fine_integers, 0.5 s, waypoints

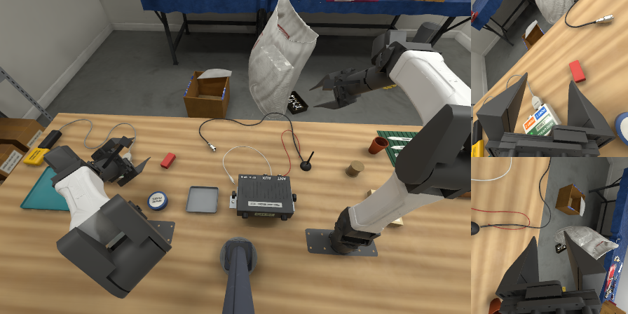R 433 -219 225, 48 48 -73, 67 33 66, 50. L 281 330 120, 83 -17 -53, -52 -60 -61, 75. Camera -88 4 634, 57 3 -82, 5 -100 0
43328,-21856,22522,13498,23981,10468,4994,28140,32963,12004,-22135,12228,-13330,7500

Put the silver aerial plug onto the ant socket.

46989,-9727,19329,5717,27626,7614,4194,28141,32962,12003,-22135,12229,-13330,7500
